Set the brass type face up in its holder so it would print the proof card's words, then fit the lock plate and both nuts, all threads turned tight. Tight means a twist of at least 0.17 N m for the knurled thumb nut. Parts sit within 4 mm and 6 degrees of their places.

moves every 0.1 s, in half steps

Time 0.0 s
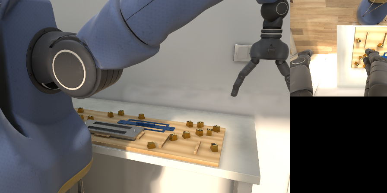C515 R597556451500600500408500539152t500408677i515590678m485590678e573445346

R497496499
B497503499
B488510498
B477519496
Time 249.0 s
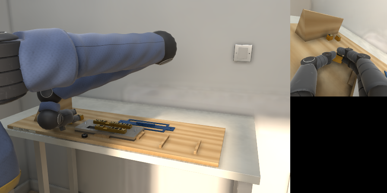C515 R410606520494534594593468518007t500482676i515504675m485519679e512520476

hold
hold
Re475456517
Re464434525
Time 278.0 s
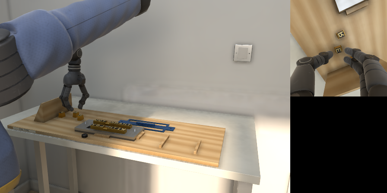C515 R410600551497600494427494432032t500472676i515526678m485527678e488478483

R497500499e497500502
R497510499500498500500t500503499i500498499m500497499e494506506
R496520500500496500500t500502500i500498500m500498500e495512507
R497524499t500502500m500498500
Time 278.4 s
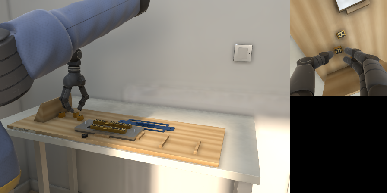C515 R410602551497600494428493431029t500474676i515525677m485525678e487479484

R497522499t500504499i500496499m500496499
R497518499t500500501i500500501m500499500
R497512499i500501500m500501500
Rt500498501
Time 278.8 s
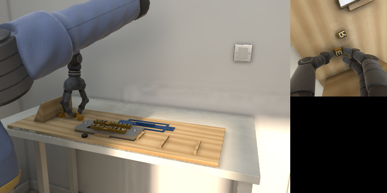C515 R410607551497600494428493430026t500475677i515524678m485523678e487481485

hold
hold
hold
Rt500506499i500496500m500496500
hold
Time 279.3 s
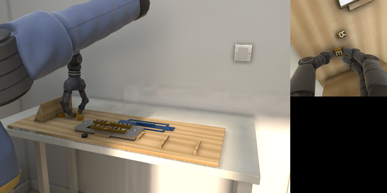C515 R410607551497600494428493430023t500477677i515523678m485523678e487482485

Rm500496501
Rt500504500i500496500m500496500
Rt500504500i500496500m500495500
Rt500499501m500494500
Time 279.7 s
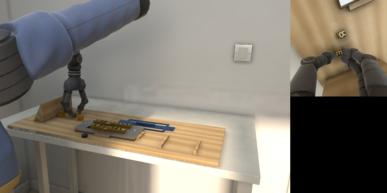C515 R410607551497600494428493430015t500481677i515520678m485518678e487482485

Ri500501500m500495500
Rt500499500m500495500
Rm500495500
Rm500495500
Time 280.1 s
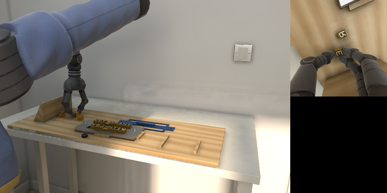C515 R410607551497600494428493430014t500479677i515521678m485512678e487482485

Rm500495500
Rt500503499i500498500m500499499
Rt500506498i500496499m500498498
Rt500506498i500496499
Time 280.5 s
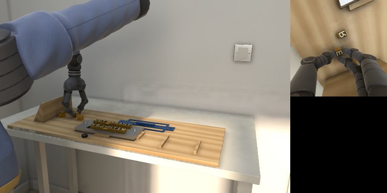C515 R410607551497600494428493430010t500482676i515520678m485508677e487482485

Ri500496499
Rm500499500
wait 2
R499488498
R500474496
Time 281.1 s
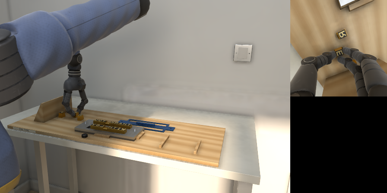C515 R410607551497600494428493430009t500482676i515521678m485507677e487481485

R507456484
R516448468497498499500
R530458444496498500500
R543476422494496501500
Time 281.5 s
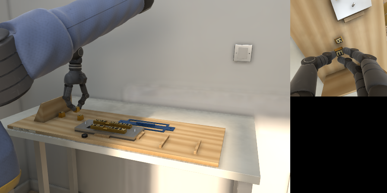C515 R414598544497600493429493430009t500482676i515521678m485507677e493476479

R559490402492496502500e576490443
R567496388490496503500i500495498e584494433
R567498383489496504500e585500431
R562498391489494504500e577504433
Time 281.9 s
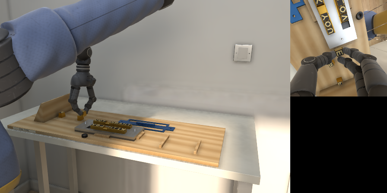C515 R426597525495599489431488428009t500482676i515520678m485507677e511474465

R550500411489496502500e560506445
R537500432491498501500e542504457
R522502458
R510504478496498500500
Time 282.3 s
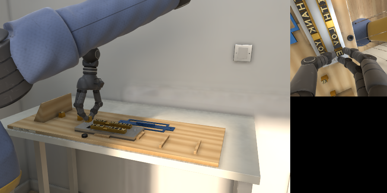C515 R437597507494598483433483428009t500482676i515520678m485507677e521474455

R502504492
hold
hold
hold
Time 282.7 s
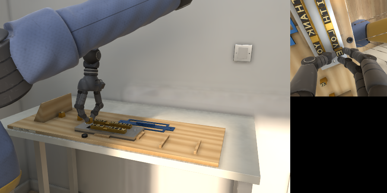C515 R438598506494598482434482427009t500482676i515520678m485507677e521474455

R497502499
R498506501500502500500
R498508501500504500500
R498506501
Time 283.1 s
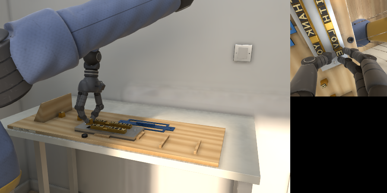C515 R438600506493598482432482429009t500482676i515520678m485507677e522476455

R497508499
R497510499
R497510499500502500500
R497508499
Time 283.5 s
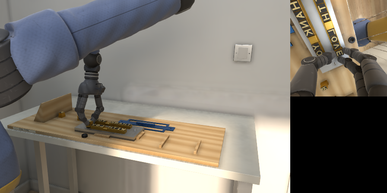C515 R438602506493598482432482429009t500482676i515520678m485507677e522478456

R498504501
R499500503502500499500
R498500501507500496500
R496500498510500494500
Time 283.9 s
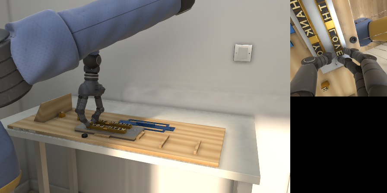C515 R438603506495599485431485429009t500482676i515520678m485507677e522478456

R495500496513500495500
R495502496513500495500
R497502495511500496500
R495502496508500498500
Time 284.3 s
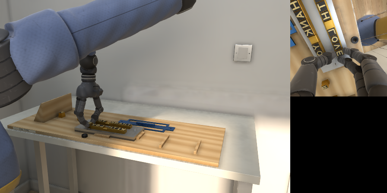C515 R438604506497600493431493428008t500483676i515521678m485507677e523477455

R496502498
hold
hold
Rt500501500i500497499
Rt500499500i500499500
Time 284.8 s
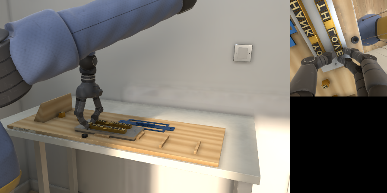C515 R438604506498600495431495428009t500483676i515521678m485507677e523477454

Rt500498500i500501500m500502500
Rt500497500i500503500m500503500
R499494498t500495500i500504499m500505500e499494498
R499484498t500490501i500508500m500513501
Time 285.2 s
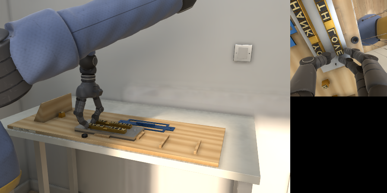C515 R438603506498600494431494428016t500479675i515524678m485511677e523477454

R505470501502500499500t500491501i500505500m500516501
R515462503503500498500t500495501i500501500m500513501
R528464505505500497500
R537474509505500497500
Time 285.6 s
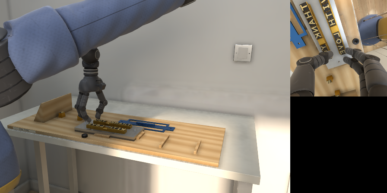C515 R441597507499600497431497428032t500472676i515528678m485525678e525472450

R532486507505500497500
R521496504503500498500m500501500
R508498502
R500498500502500499500
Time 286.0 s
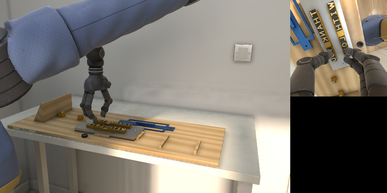C515 R447596508500600499431499428032t500472677i515527678m485526678e527472446

R496498500
hold
Rt500499500
Rt500491503i500508503m500509503
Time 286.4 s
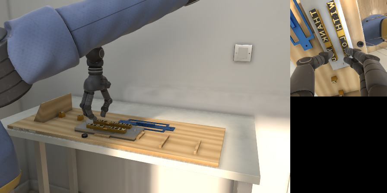C515 R447596508500600500431500428033t500472677i515527678m485527678e527472446

Rt500471507i500527506m500528506
Rt500453504i500550503m500550503
Rt500450497i500550497m500551497
Rt500468495i500532495m500532495
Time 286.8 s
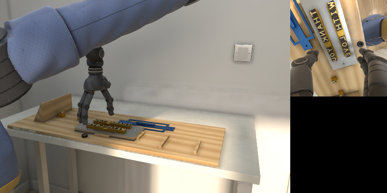C515 R447596508500600500431500428137t500420681i515579681m485579681e527472446

Rt500483495i500518495m500517495
Rt500491497
Ri500504499
Rt500502499i500496500m500497500
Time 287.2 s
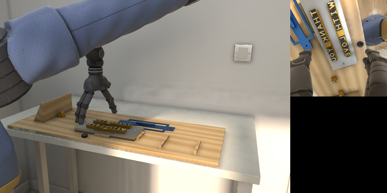C515 R447596508500600500431500428152t500407677i515590678m485589678e527472446

R502498499500498500500t500513500i500488500m500488500
R504498500i500489500m500488500
R505496501500498500500t500510499i500490499m500490499
R505496501t500507499i500490499m500489499
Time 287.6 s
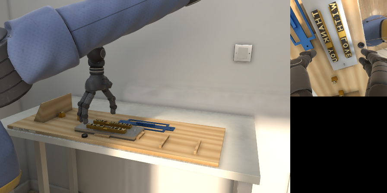C515 R448596508500600500432500427133t500421677i515577678m485576678e528472445

R508498502500498500500t500506500i500489500m500489500
R511498503500496500500t500506500i500488500m500488500
R514498504500496500500t500507500i500488500m500487500
R519498505500496500500t500508500i500488500m500488500e506498487
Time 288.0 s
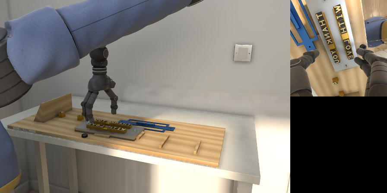C515 R451596509500600500434500425106t500431677i515560678m485559678e529472444

R522498506502496499500t500508500i500488500m500488500e508498486
R522496506502494499500t500509500i500488500m500488497
R525496507500494500500t500509500i500488495m500488493
R529498506499492498500t500510500i500488489m500487487
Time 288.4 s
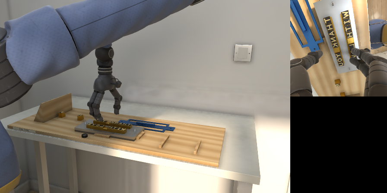C515 R457596511500600500437500422079t500442677i515544675m485543673e531472441

R534496508499492498500t500510500i500487483m500487485
R535496510500492500500t500510499i500489488m500489490
R537498509500490500500t500511491i500490493m500490495
R537498509502490499500t500512486i500490498
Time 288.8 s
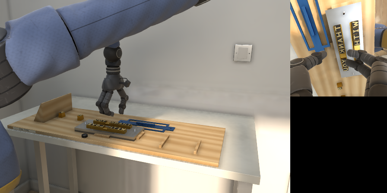C515 R466596513500600500443500418050t500456671i515530661m485528660e534473437

R538496510502490499500t500512484i500494499m500494499
R538496510500490500500t500511490i500495500m500495500
R541498511500490500500t500508495i500496500m500496500e508502486
R543498510501490497500t500506499
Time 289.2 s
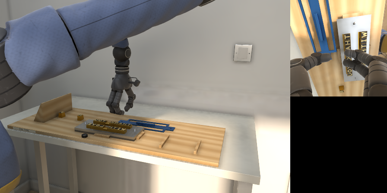C515 R475596516499600500449500414031t500469658i515523660m485523660e536473434

R541496511501490497500t500505500
R541496511500490500500t500507501m500499500
R538498510500492500500t500503500
R537500509502492499500t500502500
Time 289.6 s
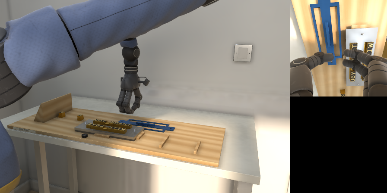C515 R484596518500600500455500411024t500475659i515522660m485522660e538473431

R533498509502492499500i500498500m500499500
R533498509500492500500t500502499i500497499m500497499
R530500508499492498500t500501500i500499500m500499500
R527502507499492498500t500501500i500501500m500501500e502500496
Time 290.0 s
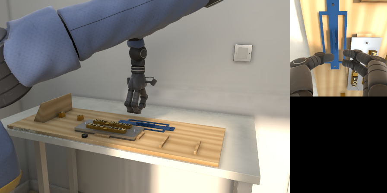C515 R490597520500600500460500408021t500476658i515520660m485520659e539474429

R525504507502494499500
R521504504502496499500
R518506503500496500500
R516506504500494500500
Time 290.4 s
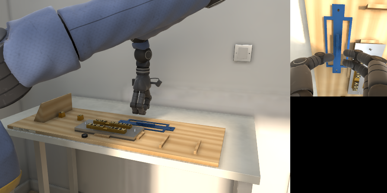C515 R496598522499600500465500407022t500477658i515521660m485522660e540475428

R514506504
R510504501
R505504501501498497500
R503504501
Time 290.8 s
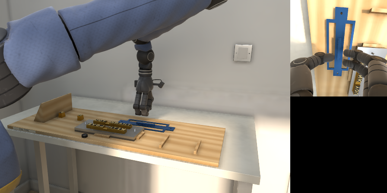C515 R499600522500600500467500406022t500477658i515521660m485522660e540476428

R503502501500498500500
R503502501
hold
hold
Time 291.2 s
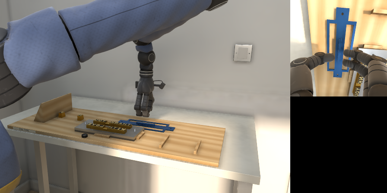C515 R499601522500600500467500406022t500477658i515521660m485522660e540476428

hold
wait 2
R497510495
R495526491
R494534494
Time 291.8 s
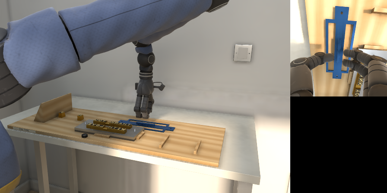C515 R499604522500600500467500406022t500477658i515521660m485522660e541478428

R496530498
R496526498e501514509
R497520499
R497512499
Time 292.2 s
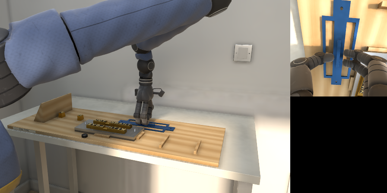C515 R499610521500600500467500406022t500477658i515521660m485522660e541480430

R497508499
hold
hold
hold
Rt500505500i500495500m500495500
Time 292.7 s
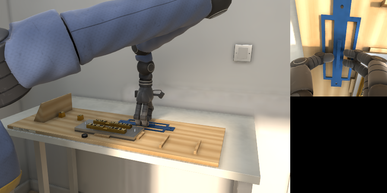C515 R499611521500600500467500406022t500477658i515521660m485522660e541481430

R499498498500502500500
Rt500504500i500495500
Rt500503500i500495500m500495500
Rt500503500i500495500
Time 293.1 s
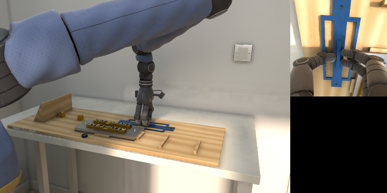C515 R499612521500600500466500406012t500482658i515516660m485516660e541482430

Rt500503500i500495500m500495500
Rt500504500i500495500m500495500
R497496499t500504500i500498500m500495500
Rt500499500i500501500m500499500
